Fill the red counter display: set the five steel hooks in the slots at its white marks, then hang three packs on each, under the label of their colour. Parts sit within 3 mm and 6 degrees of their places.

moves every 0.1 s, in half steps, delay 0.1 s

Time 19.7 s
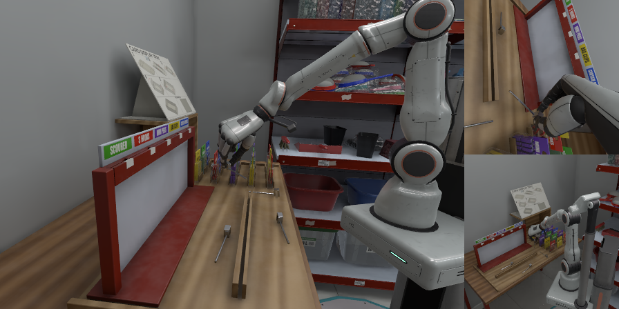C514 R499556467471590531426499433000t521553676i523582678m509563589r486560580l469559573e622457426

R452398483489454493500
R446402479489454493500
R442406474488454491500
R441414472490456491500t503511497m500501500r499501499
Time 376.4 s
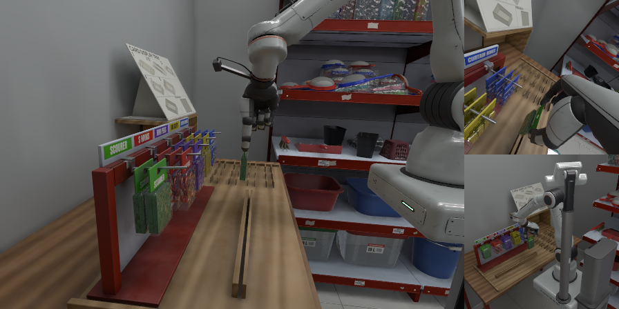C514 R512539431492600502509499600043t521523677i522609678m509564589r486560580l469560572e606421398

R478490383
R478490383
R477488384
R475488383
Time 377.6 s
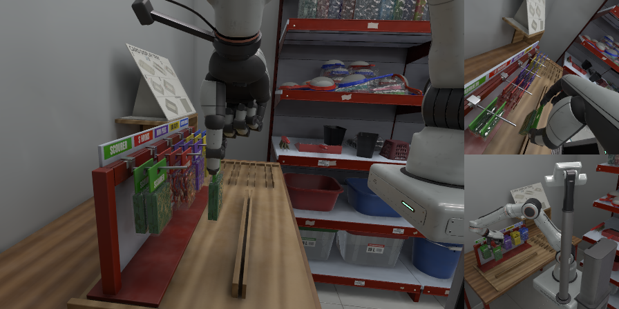C514 R494532356494600502510499599043t521523677i522609678m509564589r486560580l469560572e584437370

R470496470
R481498490
R490498501
R497498503
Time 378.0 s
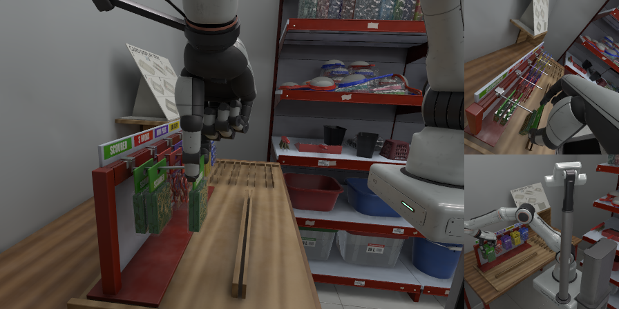C514 R489532352494600501510500600043t521523677i522609678m509564589r486560580l469560572e581441368

hold
hold
hold
hold
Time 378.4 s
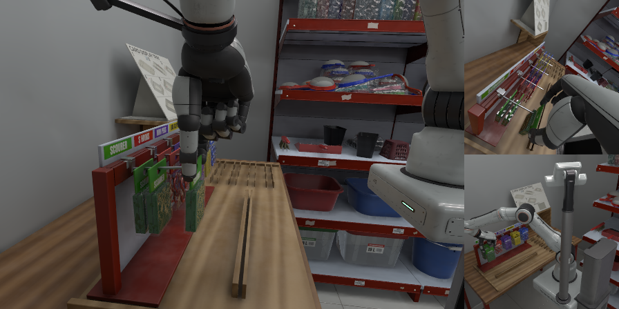C514 R489532352493600500510500600043t521523677i522609678m509564589r486560580l469560572e581441368

R503498503
hold
hold
R503498503
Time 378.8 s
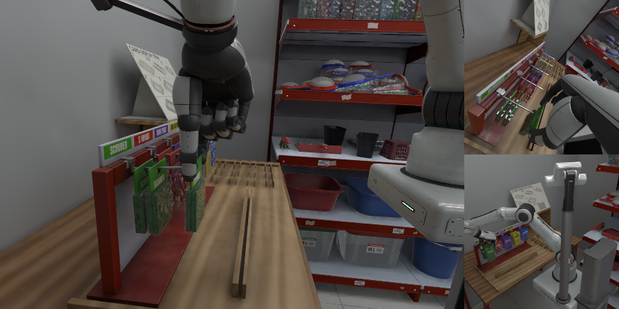C514 R489532352493600500510500600043t521523677i522609678m509564589r486560580l469560572e581441368

hold
hold
R497496503
R490494504
R483496505
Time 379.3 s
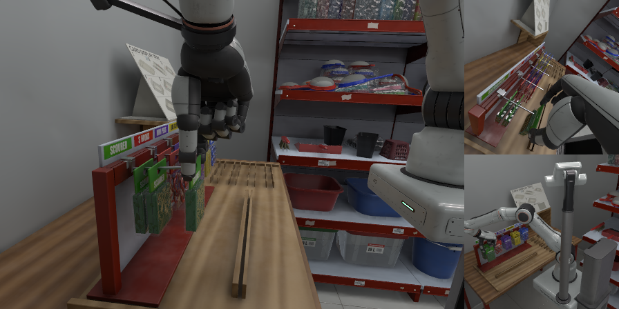C514 R488532353493600500510500600043t521523677i522609678m509564589r486560580l469560572e580441368

R477498504500502500500
R470500505
R467502505
R471504504
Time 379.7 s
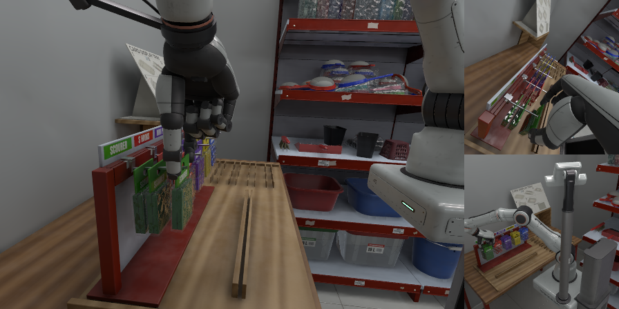C514 R481532353494600501511500599043t521523677i522609678m509564589r486560580l469560572e575446367

R479506503
R489506502
R497504503
hold
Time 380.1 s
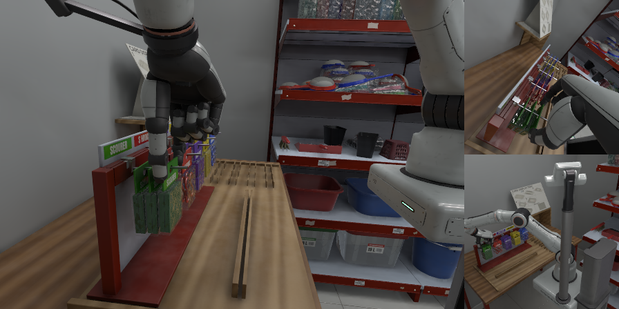C514 R477534353494600501511500599043t521523677i522609678m509564589r486560580l469560572e572449366

hold
hold
hold
Rt500506499i500495499
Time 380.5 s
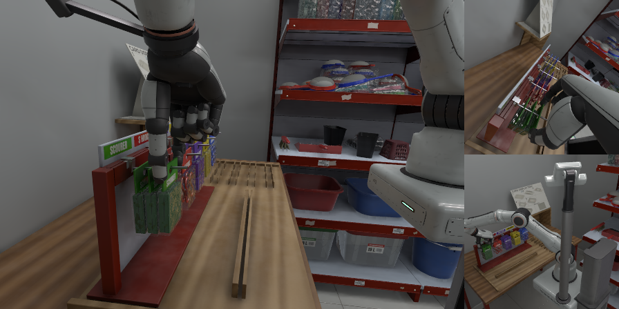C514 R477534353493600501511500599043t521522677i521610678m509564589r486560580l469560572e573449366

Rt500501500i500499500
Rt500499500i500501500
Rt500498500i500501500
Rt500498500i500502500
Rt500497500i500503500
Rt500497500i500503500
Rm500498506r500500504l501497503
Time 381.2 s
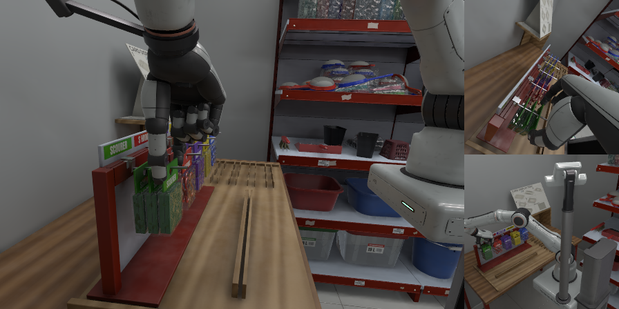C514 R477534353493600501511500599048t521519677i521613678m509564589r486560580l469560572e573449366

Rt500499500m500497510r500498505l500498504
Rm500498512r500496506l501497508
R501494501t500501500m500500509r500498507l500500505
R501488501m500500506l501499503
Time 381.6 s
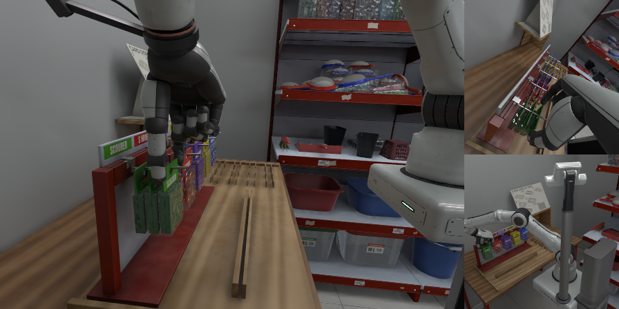C514 R477534353493600501511500599049t521518677i521614678m509561600r486557586l469556578e573449366

R504474502m500500504r500500506l501500502
R510458502r500500503l501500502
R523442501r500500503l500500502
R541432498r500500502l500500503
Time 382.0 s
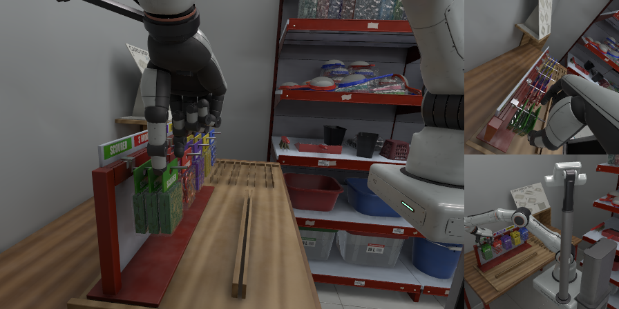C514 R478527353493600500510500599048t521519677i521614678m509562605r486557592l470556581e575445368

R560432495
R580438493
R591446494l501499501
R591454494
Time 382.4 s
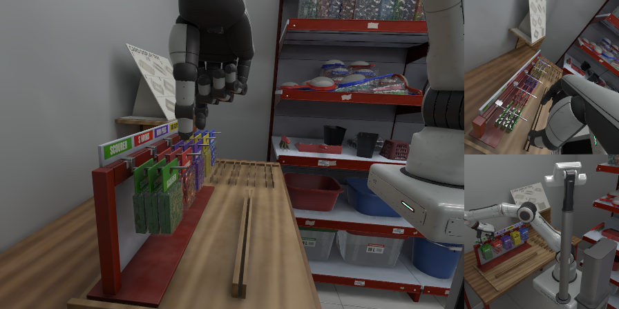C514 R493513352492600500510501599048t521519677i521614678m509562605r486557594l469556584e589434371

R577462496
R551472497
R528484499
hold
